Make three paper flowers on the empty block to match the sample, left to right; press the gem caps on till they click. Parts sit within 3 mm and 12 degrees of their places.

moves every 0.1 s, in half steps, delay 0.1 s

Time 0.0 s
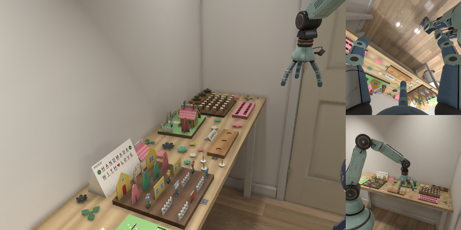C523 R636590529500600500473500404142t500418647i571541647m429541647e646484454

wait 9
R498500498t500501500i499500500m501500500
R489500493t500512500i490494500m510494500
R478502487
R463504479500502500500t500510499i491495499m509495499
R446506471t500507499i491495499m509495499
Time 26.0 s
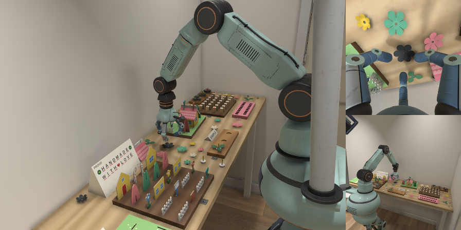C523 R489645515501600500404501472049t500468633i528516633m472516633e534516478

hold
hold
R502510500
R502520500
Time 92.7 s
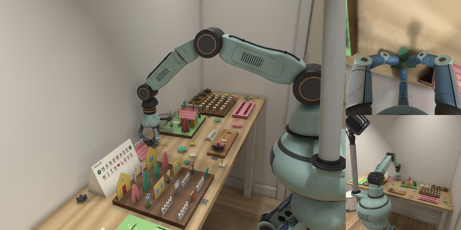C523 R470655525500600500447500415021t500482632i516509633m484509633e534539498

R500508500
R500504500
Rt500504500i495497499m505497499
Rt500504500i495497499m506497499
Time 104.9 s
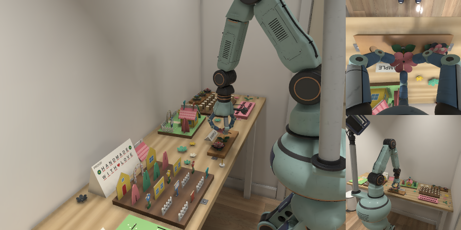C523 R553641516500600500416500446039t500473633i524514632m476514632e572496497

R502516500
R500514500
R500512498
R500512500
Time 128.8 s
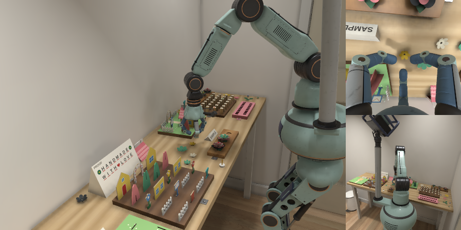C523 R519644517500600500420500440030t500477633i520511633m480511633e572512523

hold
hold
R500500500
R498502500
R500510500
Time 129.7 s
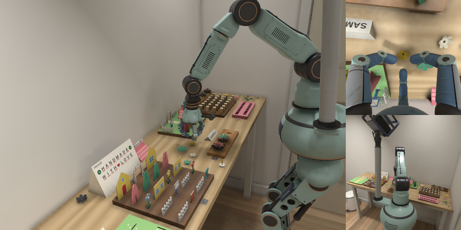C523 R517649517500600500420500439030t500477633i520511633m480511633e569516523

R500526500
R500518500
R500514500
hold
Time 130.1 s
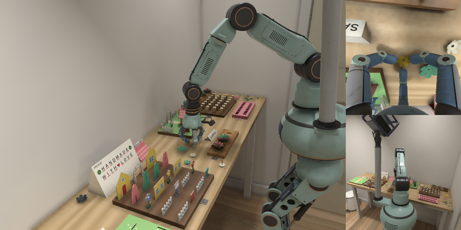C523 R517655517500600500420500439030t500477633i520511633m480511633e566521523

hold
Rt500506500i495497500m505497500
R500502500t500501499i499500499m501499499
Rt500502499i497498498m503498498
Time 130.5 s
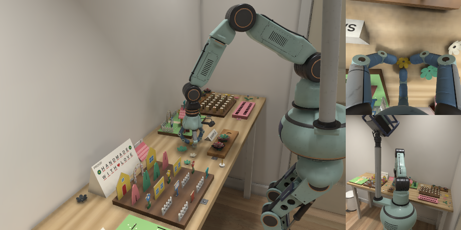C523 R517656517500600500420500439028t500478633i519511633m481511633e566521523

Rt500504500i496498500m505498500
Rt500504501m504498501
Rt500504501m503498501
Rt500500499i499500499m501499499
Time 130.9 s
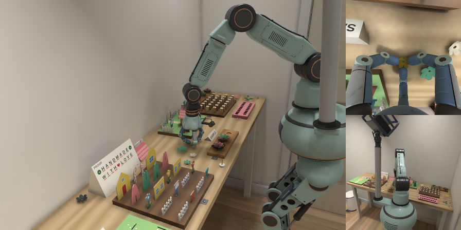C523 R517656517500600500420500439019t500482633i516509633m485509633e566521523

Rt500501498i498499497m503498497
hold
Ri498499499
hold
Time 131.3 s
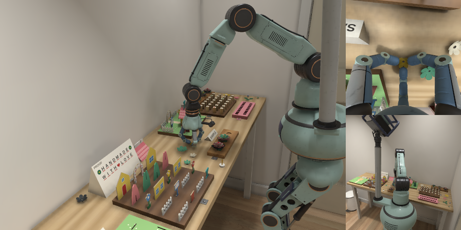C523 R517656517500600500420500439019t500482632i516509632m485508632e566521523

Rm502499499
hold
hold
R500492500
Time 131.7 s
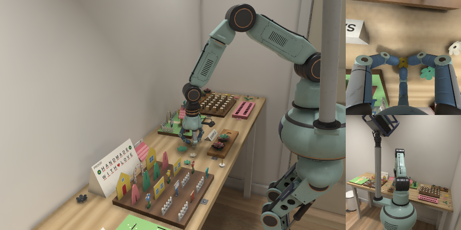C523 R517656517500600500420500439019t500482632i516509632m485508632e566521523

R502480500500498500500
R512470498500492500500
R526462499502484498500
R544456498502476498500
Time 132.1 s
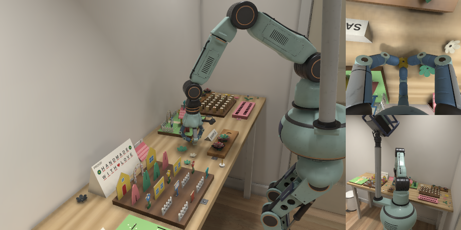C523 R518652517500600500422499437019t500482632i516509632m485508632e568518523

R562452498500472500500
R572456499500470500500
R576462498500468498500
R572474497500470498500
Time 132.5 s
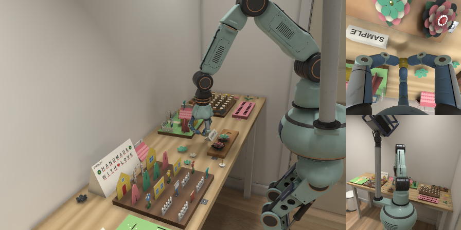C523 R531642517499600500436500423019t500482632i516509632m485508632e578506523

R562488496500476500500
R546498498500482498500
R530502500500488498500
R516502500
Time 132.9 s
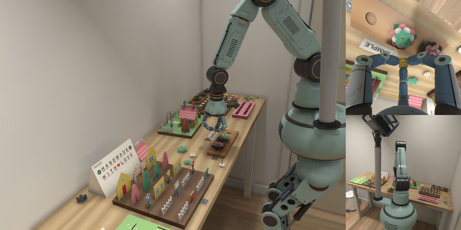C523 R544638516500600500452500412019t500482632i516509632m485508632e585499523

hold
R500500500
hold
R500502500
R512504500
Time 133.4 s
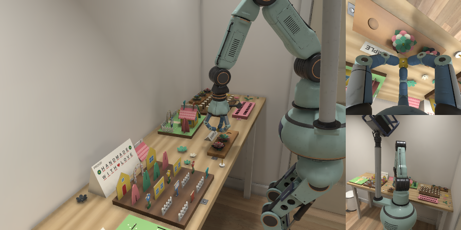C523 R546639516500600500454500411019t500482632i516509632m485508632e586499523

R525506503
R531512502
R527518503
R516520500500498500500t500501500m503498498
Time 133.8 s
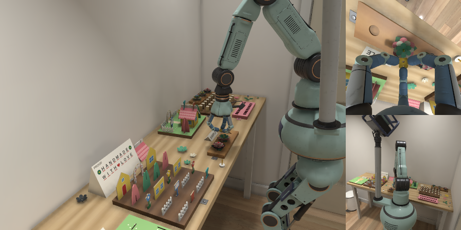C523 R551640516500600500454500411019t500482632i516509632m485508632e586499523

R506518499
R502516500
R500514500
R500512500
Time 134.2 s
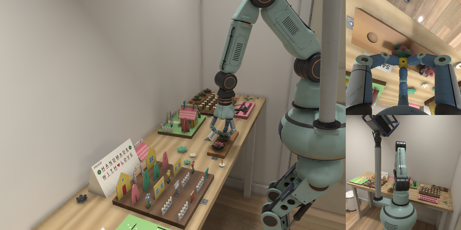C523 R553644516500600500454500411019t500482632i516509632m485508632e584501523

R500512500m502499498
Rt500501500i499500500m501500500
R500500500t500499500i501501500m499501500
Rt500496500i503502500m497502500
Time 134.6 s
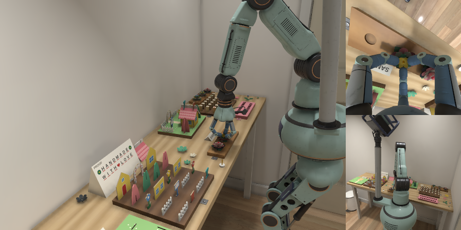C523 R553647516500600500454500411019t500482632i516509632m485508632e582502523

hold
Rm497502500
hold
R500498500
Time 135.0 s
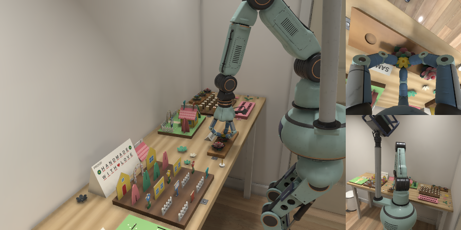C523 R553646516500600500454500411027t500478632i518510632m482511632e582502523

R500490502
R502480504500502500500t500505500i496498500m504498500
R511480519500504500500
R519486538500508500500t500502500i498499500m502499500
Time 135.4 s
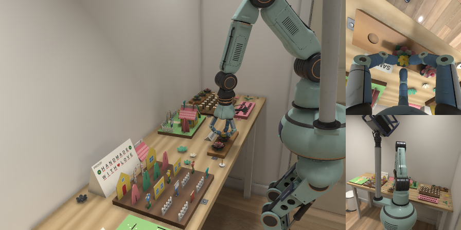C523 R553644517500600500453500412023t500481633i517510632m483510632e584500523

R532492560502514500500t500502499i498499499m502498499
R542494577502516500500t500499500i500500501m500499500
R552496588502518498500t500501499i498499499m503498499
R555496596502520498500i498499499
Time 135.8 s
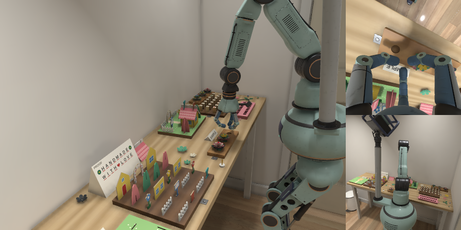C523 R561642531500600500445501417019t500482632i515509632m485508632e589497530

R555496598504520499500
R553498596504520499500i499500500m501500500
R553498598504522499500t500501500i498499499m501499499
R555498600502522498500i499499500
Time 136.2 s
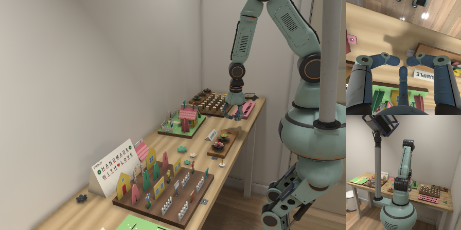C523 R573641552501600502432502426016t500483631i513508631m487507631e595495542

R555498598502520498500t500500501i501500501m498501501
R553500600504520499500
R553502600504520499500
R555502600504520499500
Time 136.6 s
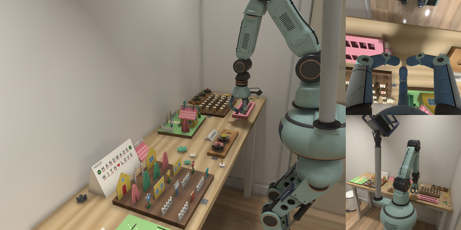C523 R585641573501600502422502438016t500483632i514508632m486508632e601495553

R555502600504520499500
R555502600504520498500
R557502599504520498500
R555502598504520499500
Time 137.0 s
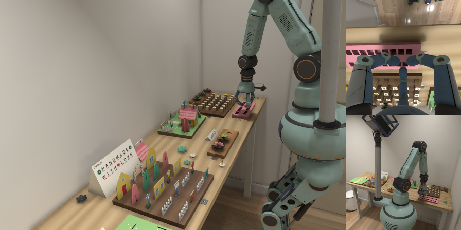C523 R598642594502600504413504451017t500483632i514508632m486508632e608496565

R555502600504522499500
R555504598504522499500
R555504598504520499500
R555504598504520499500
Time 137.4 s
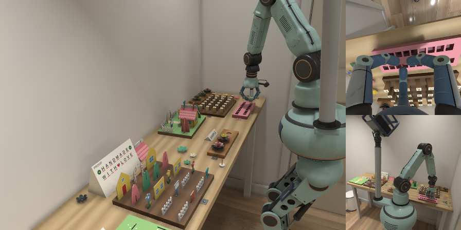C523 R611642618502600505406504467017t500483632i514508632m486508632e617501578

R555504598504520499500
R555506596504520499500
R555506596502520500500
R553504594502520500500
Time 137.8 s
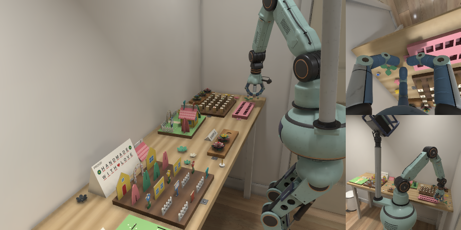C523 R622643636503600506402504480017t500483632i514508632m486508632e623506586

R548504589504520499500
R542504573504516499500
R531502554504512499500
R521502536502508500500
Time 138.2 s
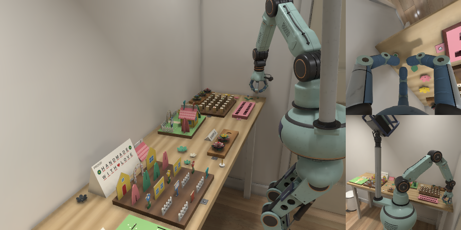C523 R632644654504600507400504493017t500483632i514508632m486508632e629513594

R508502517
hold
R500498500
hold
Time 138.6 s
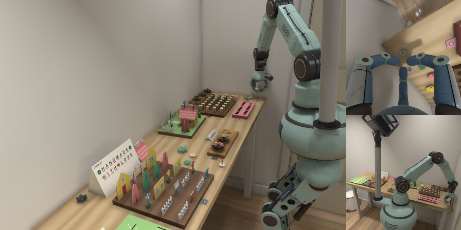C523 R634644658504600507400504495017t500483632i514508632m486508632e631516596

hold
hold
R500510502
R503520506
R503532506
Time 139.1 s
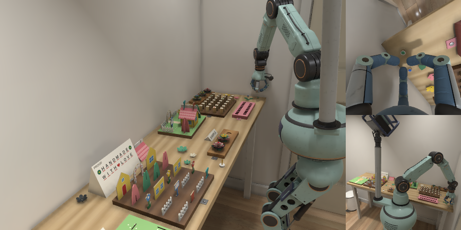C523 R634645658504600508400504495017t500483632i514508632m486508632e631516597

R502538504
R500534502
R500526500
R500518500
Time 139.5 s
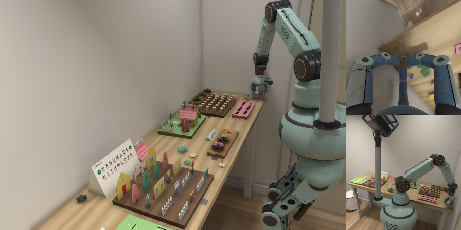C523 R635652659504600507400504495017t500483632i514508632m486508632e631521600

R500514500t500505500i496498500m504498500
hold
R500502500t500505500m504498500
Rt500504500i496498500m504498500
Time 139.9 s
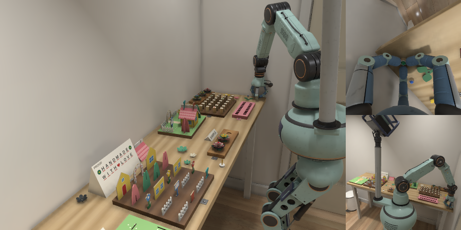C523 R635655659504600507400504495011t500487632i512507632m488507632e631523602

Rt500504500i496498500m504498500
Rt500501499i498499498m502499498
Rt500502498i497498497m504498496
Rt500502497m504497496
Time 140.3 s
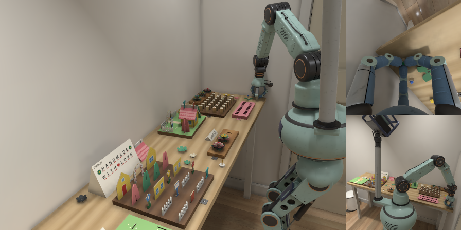C523 R635655659504600508400504495008t500489634i510506633m489507634e631523602

R500490500
R498480496
R489478481
R479482464
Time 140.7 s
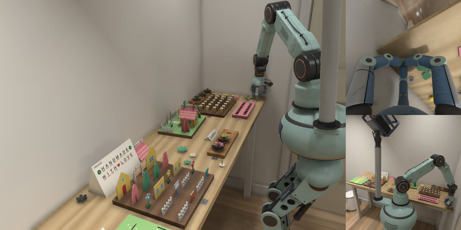C523 R634653658504600508400504496008t500488633i510506632m489506633e630520600

R465482444
R454482425498500500500
R447482414
R444484408
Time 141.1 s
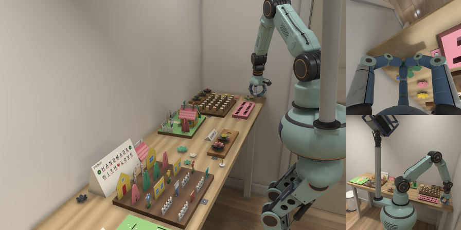C523 R627649647504600508400504495008t500488633i510506632m489506633e626514594

R444484408496500502500
R444484408
R444486408
R442488409496500501500
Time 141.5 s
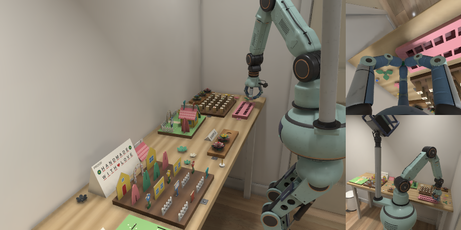C523 R615646627503600507400504495008t500488633i510506632m489506633e619505583

R442488407
R444488408496500502500
R444488406
R442488407
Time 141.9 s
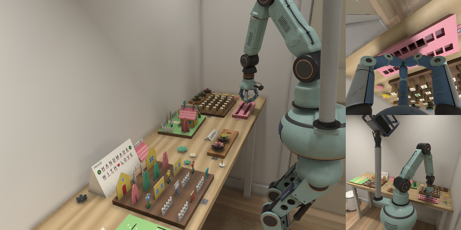C523 R602643607503600505400503495008t500488633i510506632m489506633e612500572

R440490407
R442492407496500502500
R441492405
R442492407496500502500
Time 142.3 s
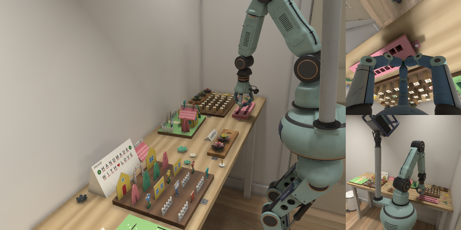C523 R589641586502600505400502495008t500488633i510506632m489506633e605496560

R439492405
R442494407496500501500
R441494405
R442496407496500502500
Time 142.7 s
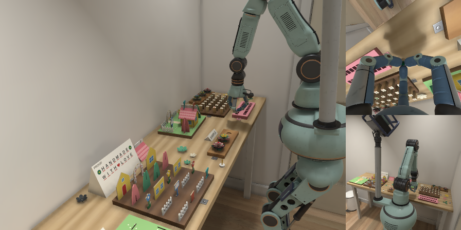C523 R577639566502600503400502495008t500488633i510506632m489506633e600494549

R440498407
R442500407496500501500
R439500405496500501500
R442500407496500502500
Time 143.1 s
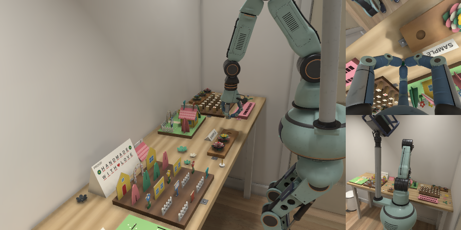C523 R564638546501600502400501495008t500488633i510506632m489506633e595494538

R447502414
R452504426496500501500
R465504448
R478502467
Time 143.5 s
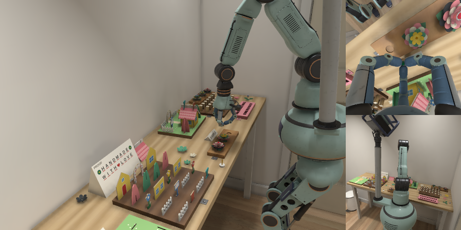C523 R553638527501600501400501495008t500488633i510506632m489506633e589497529

R488500483
R495500495498500502500i497499498m503496497
hold
hold
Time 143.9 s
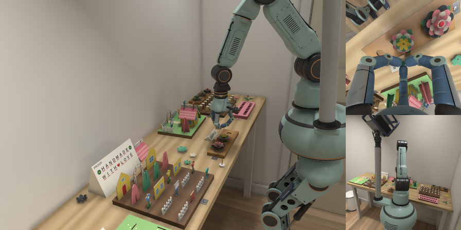C523 R549638522500600500400500495008t500488633i510506632m489506633e588498527

R507502491t500502498i498500499m503497497
R512506482
R515508476
R515512474t500502499
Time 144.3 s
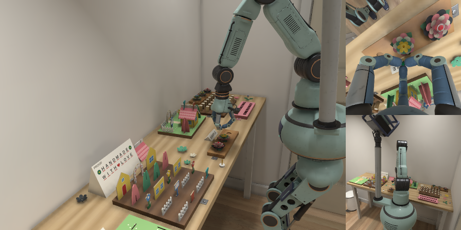C523 R551639521500600500400500496008t500488632i510506632m489506633e588498526

R512516480
R507518489
R501514496
R500512500i499498499m502499499
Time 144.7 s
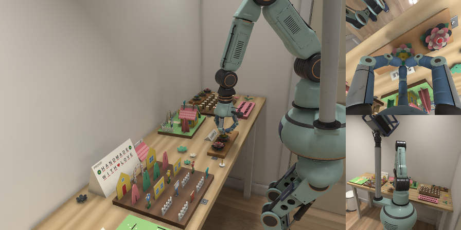C523 R553642516500600500400500495008t500488633i510507632m489505632e586499523

R500512500
R500512500
hold
R500502500
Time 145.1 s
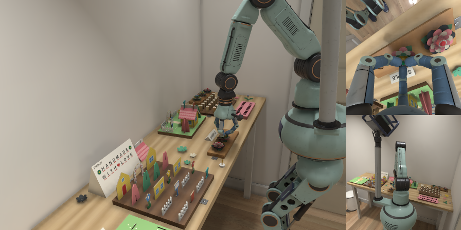C523 R553645516500600500400500496008t500488632i510506633m489505632e583501523

hold
hold
R500504500t500506496i492495494m508496494
R500506500t500512491i484491486m516491487
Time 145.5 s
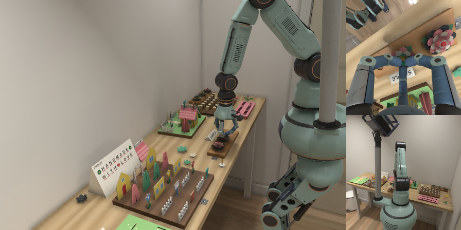C523 R553645516500600500400500496008t500488632i510506633m489505632e583501523

R500508500t500518485i477486476m524487477
R500510500t500521482i474484471m527485471
R500512500
R500514500
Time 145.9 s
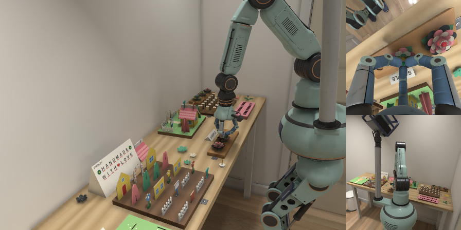C523 R553646516500600500400500496008t500488632i511506632m489506632e583501523

R500514500
R500516500i473484471
R500520500
R500522500
R500524500
R500526500
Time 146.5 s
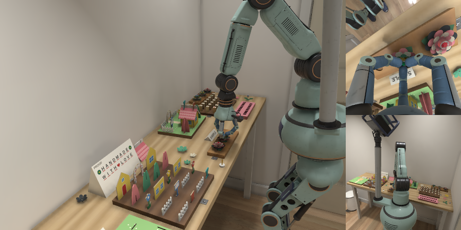C523 R553646516499600500400499495009t500489631i511507632m489506632e583502523

hold
hold
R500518502
R500512502
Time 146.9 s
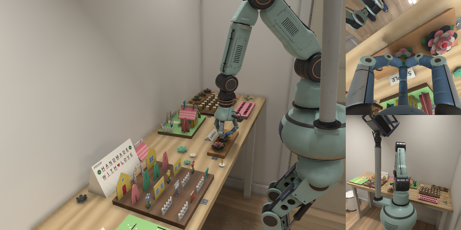C523 R553646516499600500400499495009t500488631i511507632m488506631e582502523

R500506500
R500500500t500516488i478487480m522488480
R500500500t500506496i491495494m509495494
R500500500t500499500i501500500m499500500
